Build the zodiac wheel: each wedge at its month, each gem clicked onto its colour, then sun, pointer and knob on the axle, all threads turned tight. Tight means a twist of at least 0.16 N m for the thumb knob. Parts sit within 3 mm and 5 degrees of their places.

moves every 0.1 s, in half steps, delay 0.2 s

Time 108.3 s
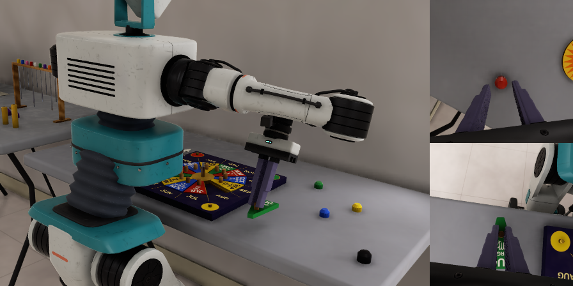C517 R529626536473592471427500568012e566555484 L420634729500600500504500400042e384548665

R493502543502536499500e504504512
R491500543500538500500e505504509
R489500541502538499500e503500510
R489500541502536499500
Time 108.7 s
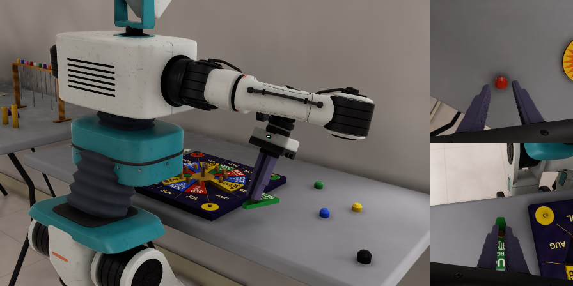C517 R527626545467592479448500586012e567556487 L420634729500600500504500400042e384548665

R489500541502536499500
R489500541502538499500
R489500541502538499500
R487500541500536500500
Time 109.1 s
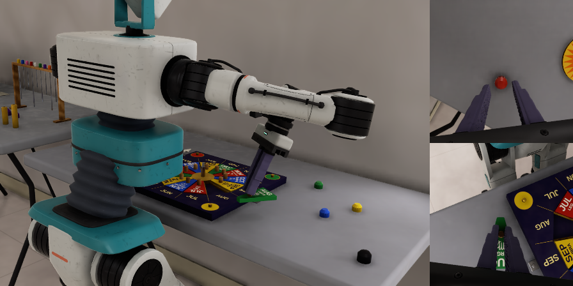C517 R525625554463592490474500597012e568556489 L420634729500600500504500400042e384548665

R485500540500536500500
R485500540502538499500
R485500540502538499500
R484500538502536499500
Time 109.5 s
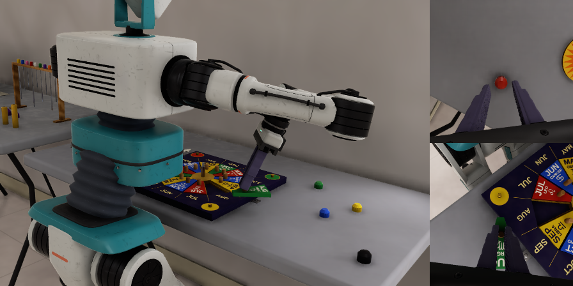C517 R522626563462593500502500600012e569558491 L420634729500600500504500400042e384548665

R484500538502536499500
R484500538500538500500
R483500536500538500500
R480500536500538500500
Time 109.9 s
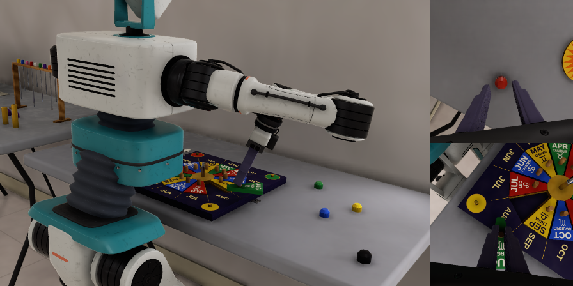C517 R519626572465593511530500596012e570559495 L420634729500600500504500400042e384548665

R480498536500538500500
R479498535500536500500
R479500535499536498500
R478500533499538498500
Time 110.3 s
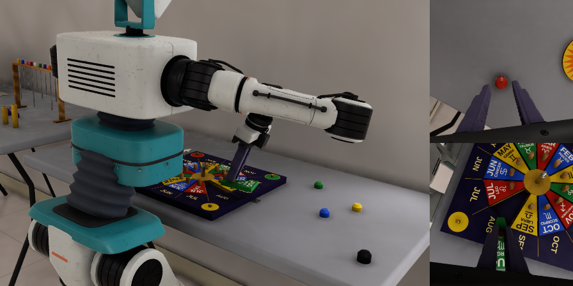C517 R514626579470593520555500583012e571561501 L420634729500600500504500400042e384548665

R478500533502538499500
R476500531502538499500e501510547
R476500531500538500500
R476502531498538501500
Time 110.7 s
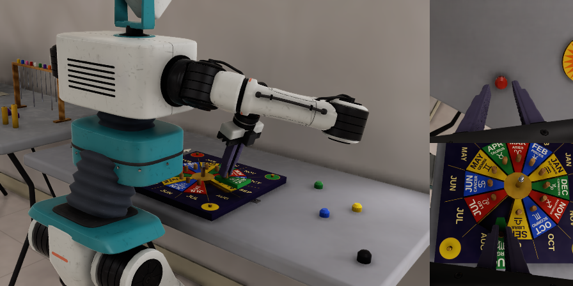C517 R510626586476593527574499568012e571564508 L420634729500600500504500400042e384548665

R475506530498536501500
R475514527499536498500
R477522523499534498500
R484520515500526500500
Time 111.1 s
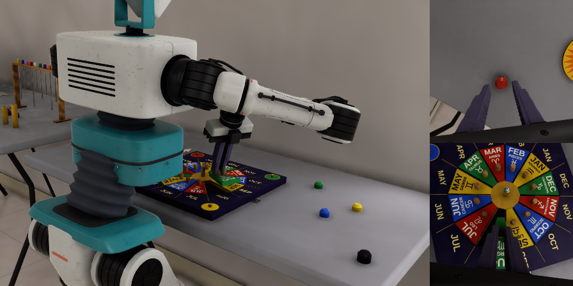C517 R504627593486594532591500542012e569570524 L420634729500600500504500400042e384548665

R492514506500516500500
R498506501500508500500
hold
hold
